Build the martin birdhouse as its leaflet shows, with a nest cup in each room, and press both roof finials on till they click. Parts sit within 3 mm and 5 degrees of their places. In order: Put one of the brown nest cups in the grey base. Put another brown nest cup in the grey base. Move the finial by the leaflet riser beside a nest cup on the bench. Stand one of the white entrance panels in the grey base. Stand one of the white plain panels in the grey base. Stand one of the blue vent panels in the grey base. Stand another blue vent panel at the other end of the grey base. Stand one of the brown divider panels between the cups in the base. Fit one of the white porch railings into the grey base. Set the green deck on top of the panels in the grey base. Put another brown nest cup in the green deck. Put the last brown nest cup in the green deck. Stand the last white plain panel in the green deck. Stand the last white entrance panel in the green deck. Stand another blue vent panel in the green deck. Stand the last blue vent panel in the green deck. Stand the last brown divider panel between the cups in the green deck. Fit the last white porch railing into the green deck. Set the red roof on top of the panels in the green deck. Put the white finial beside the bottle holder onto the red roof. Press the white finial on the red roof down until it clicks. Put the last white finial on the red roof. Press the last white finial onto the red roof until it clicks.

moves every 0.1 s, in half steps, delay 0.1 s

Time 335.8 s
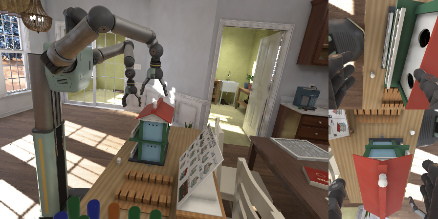C515 R488544512500598519400500502126t500426645i523572647m500573647r477573647e431465449 L443590584510599496598489481091t500558645i523449647m500449646r477449646e426481646

R495498504 L468572429505574492500t500492499i500512500m500512500r500512500e563544415
L471572426506574493500t500491500i500512500m500511500r500511500e557550411
L476572424508574493500t500490500i500512500m500511500r500511500e550552405
L479574420507574491500t500490500i500505500m500505500r500505500e543556401
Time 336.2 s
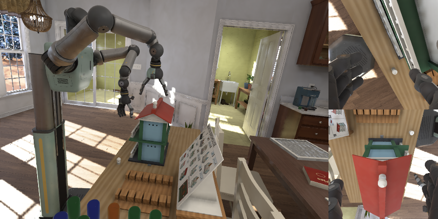C515 R487544513500598519400500502126t500424645i523573647m500574647r477574647e431465450 L437607568513599495571487431069t500550645i523463646m500463646r477463646e439491625

L484574421507572491500t500490500i500505500m500505500r500505500
L487576419509574490500t500490500
L492580415509574490500t500497500i500501500m500500501r500501500
L498580413509572490500t500493499i500505499m500504499r500505499e509576407
